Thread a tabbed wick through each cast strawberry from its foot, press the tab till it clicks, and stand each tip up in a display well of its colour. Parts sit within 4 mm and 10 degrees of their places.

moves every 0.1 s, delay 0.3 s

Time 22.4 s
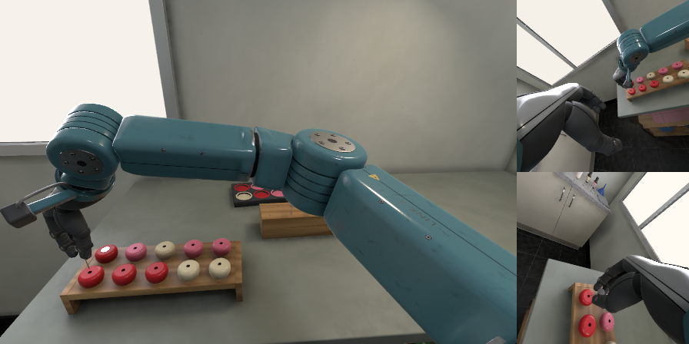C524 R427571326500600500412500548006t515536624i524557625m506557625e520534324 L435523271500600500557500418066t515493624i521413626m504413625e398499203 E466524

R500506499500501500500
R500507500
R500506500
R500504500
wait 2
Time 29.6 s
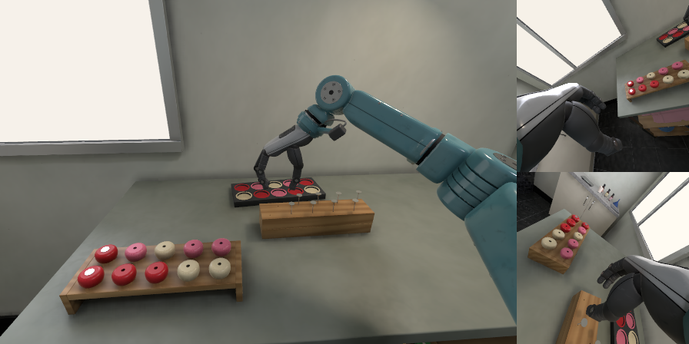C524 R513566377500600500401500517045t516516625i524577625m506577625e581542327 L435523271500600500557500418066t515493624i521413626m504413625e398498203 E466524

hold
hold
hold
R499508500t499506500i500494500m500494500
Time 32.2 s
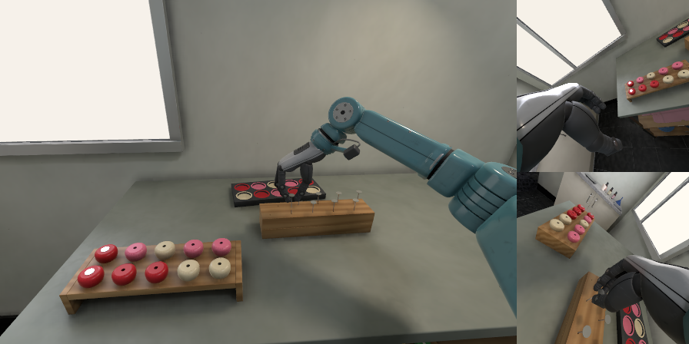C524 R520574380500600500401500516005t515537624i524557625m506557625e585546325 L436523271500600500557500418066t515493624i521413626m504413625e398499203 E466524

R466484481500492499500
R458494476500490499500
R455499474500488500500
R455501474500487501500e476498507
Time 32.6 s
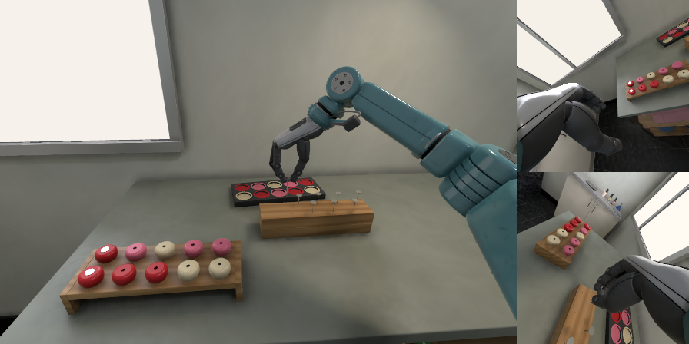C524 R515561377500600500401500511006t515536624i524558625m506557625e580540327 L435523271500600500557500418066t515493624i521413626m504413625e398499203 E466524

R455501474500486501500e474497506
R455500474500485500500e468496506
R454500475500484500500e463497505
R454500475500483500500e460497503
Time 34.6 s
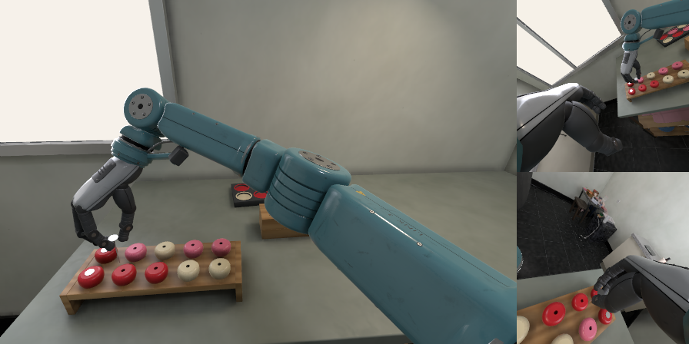C524 R438570332500600500424500434006t515536624i524558625m506557625e515540322 L435523271500600500557500418066t515493624i521413626m504413625e398499203 E466524

hold
R497501495
R494502490
R493503488
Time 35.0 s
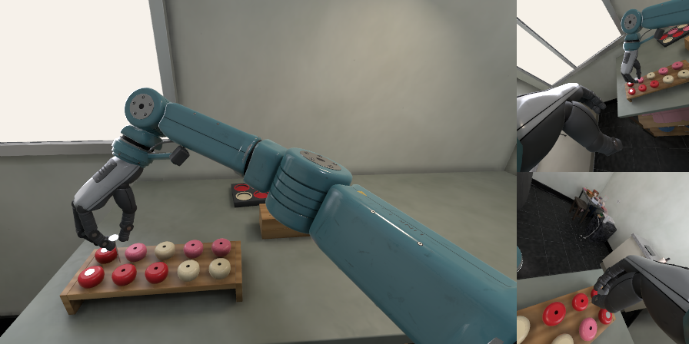C524 R438570332500600500424500434006t515536624i524558625m506557625e516540323 L435523271500600500557500418066t515493624i521413626m504413625e398499203 E466524

R494503490
hold
hold
R500500500
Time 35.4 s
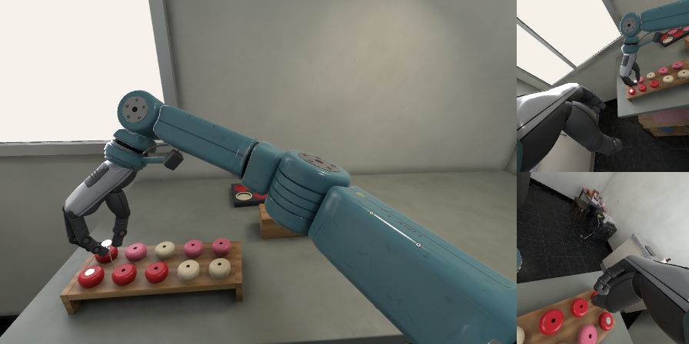C524 R436571329500600500424500435006t515536624i524558625m506557625e515541322 L435523271500600500557500418066t515493624i521413626m504413625e398499203 E466524

hold
hold
R505499502e506496503
R510499505
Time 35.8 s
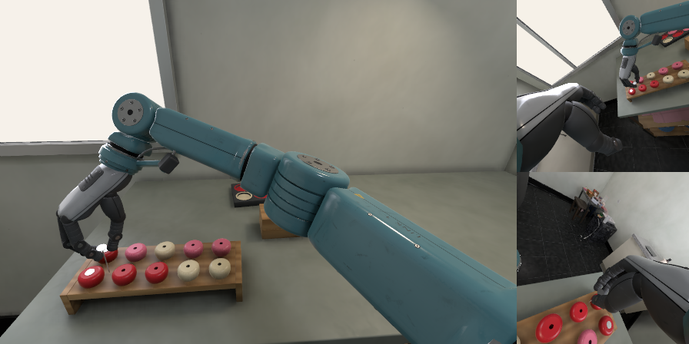C524 R435571328500600500424500435006t515536624i524558625m506557625e515541322 L435523271500600500557500418066t515493624i521413626m504413625e398499203 E466524

R511498506
R509499505
R505499503
hold
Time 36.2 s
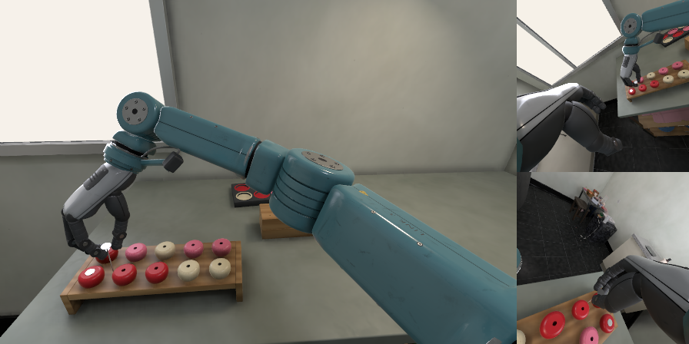C524 R437571329500600500424500435006t515536624i524558625m506557625e517541324 L435523271500600500557500418066t515493624i521413626m504413625e398499203 E466524

hold
hold
R500503500
R500507501
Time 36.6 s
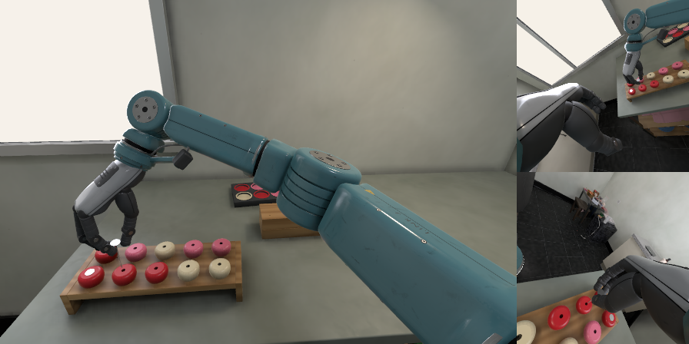C524 R440571330500600500424500435006t515536624i524558625m506557625e519541325 L435523271500600500557500418066t515493624i521413626m504413625e398499203 E466524

R500508501
R500507500
hold
R500502500
hold
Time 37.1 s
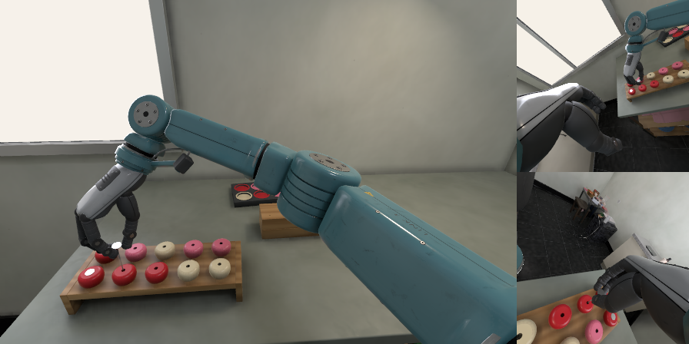C524 R440573330500600500424500435006t515536624i524558625m506557625e520542325 L435523271500600500557500418066t515493624i521413626m504413625e398499203 E466524

hold
hold
R499501500
R498502502
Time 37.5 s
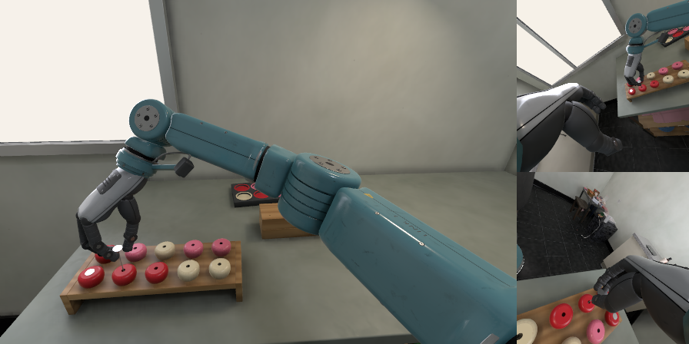C524 R440574330500600500424500435006t515536624i524558625m506557625e520543325 L435523271500600500557500418066t515493624i521413626m504413625e398499203 E466524

R497505503
R497507503
R497510503
R497514503
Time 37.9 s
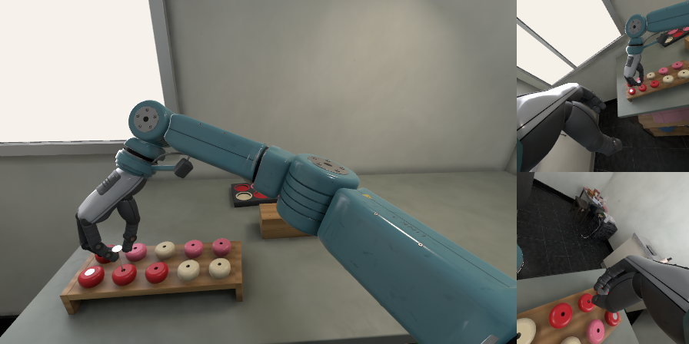C524 R439575331500600500424500435006t515536624i524558625m506557625e519543325 L435523271500600500557500418066t515493624i521413626m504413625e398499203 E466524

R498519502
R500520501
R500513500
hold
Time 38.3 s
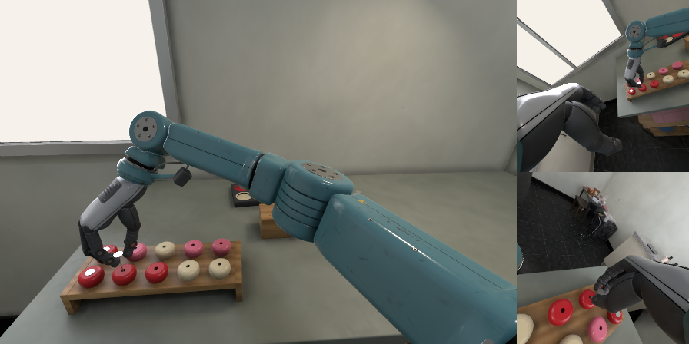C524 R438580332500600500424500435006t515536624i524558625m506557625e518545324 L435523271500600500557500418066t515493624i521413626m504413625e398499203 E466524

R500500500
hold
hold
hold
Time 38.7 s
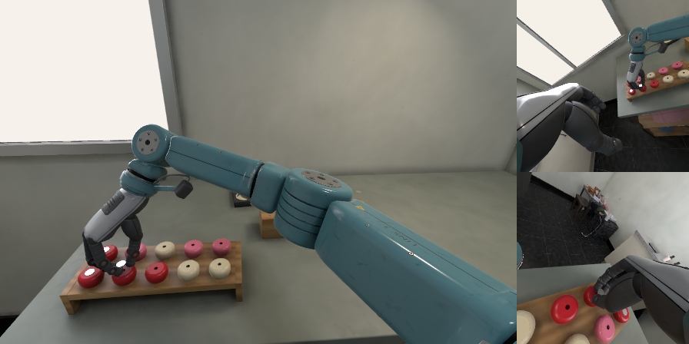C524 R438584332500600500424500435006t515536624i524558625m506557625e518548324 L435523271500600500557500418066t515493624i521413626m504413625e398499203 E466524

R500499500t500494500i500506500m500506500
Rt500489500i500512500m500512500
Rt500484500i500516500m500517500
Rt500486500i500514500m500514500
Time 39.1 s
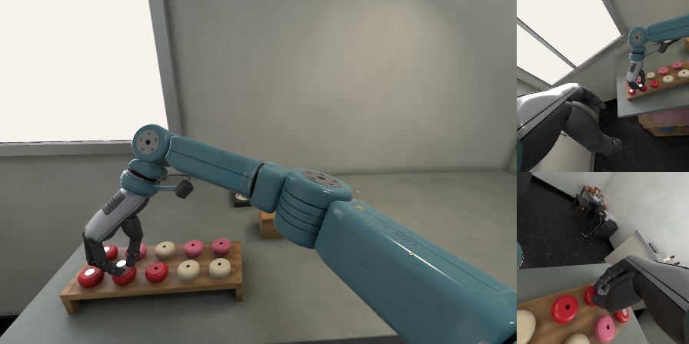C524 R438584332500600500424500435007t515536624i524558625m506557625e518548324 L435523271500600500557500418066t515493624i521413626m504413625e398499203 E466524

Rm500509500
hold
Rt500498500
hold
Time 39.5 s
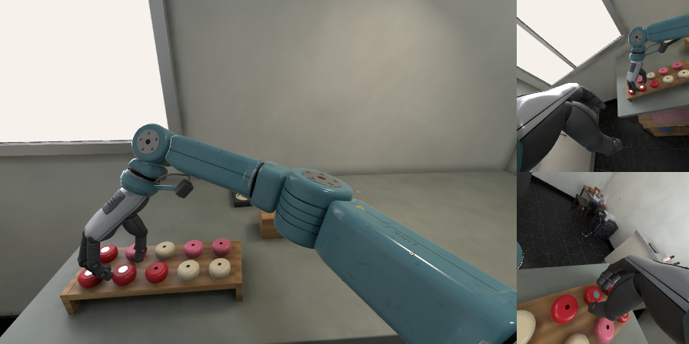C524 R438584332500600500424500435039t515520624i524575625m506575625e518548324 L435523271500600500557500418066t515493624i521413626m504413625e398499203 E466524

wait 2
R496498497
R492497493
R489498491
R489500490
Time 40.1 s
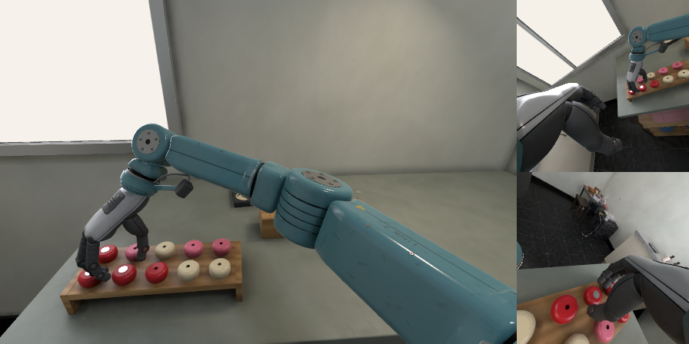C524 R438584332500600500424500435045t515517624i524577625m507577625e518548324 L435523271500600500557500418066t515493624i521413626m504413625e398499203 E466524

R490501491
R492502494
R495505497
R498509499
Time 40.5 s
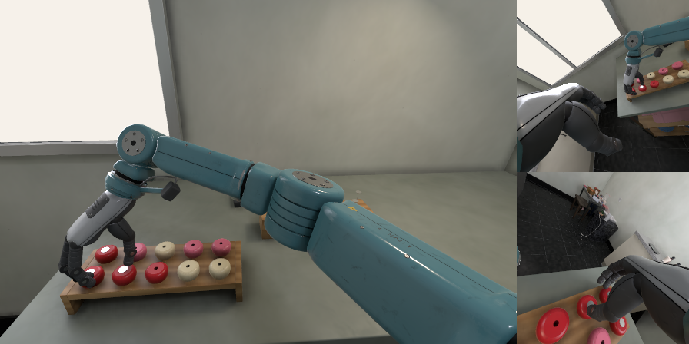C524 R433583328500600500424500434045t515517624i524577625m507577625e515548323 L435523271500600500557500418066t515493624i521413626m504413625e398499203 E466524

R500516500
R500523500e504509502
R501524501
Rt501503501
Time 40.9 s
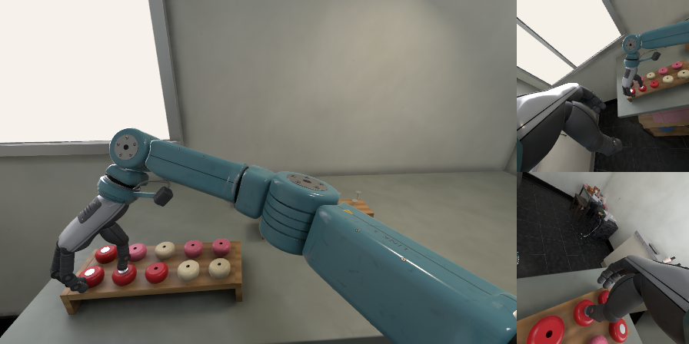C524 R431585327500600500424500435046t515516624i524577625m507577625e513548322 L435523271500600500557500418066t515493624i521413626m504413625e398499203 E466524

R501523503498500500500
Rt502504501
R501521503
R501510503t502504502
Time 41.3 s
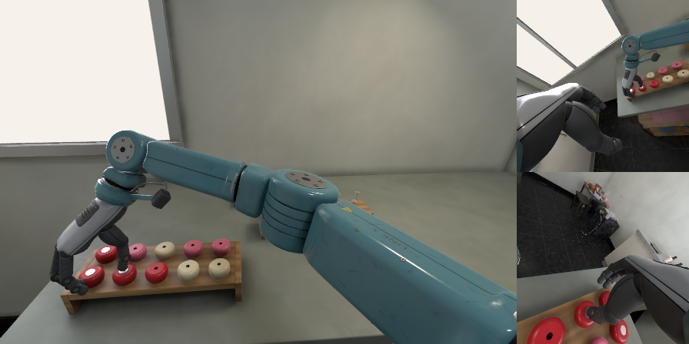C524 R431585327501600502424502435047t514515623i524577625m507577625e512547322 L435524271500600500557500418066t515493624i521413626m504413625e398499204 E466524

R501496503t503504502
R502479503
R505464503498501502500t501501500
R515459509499504502500t499499499
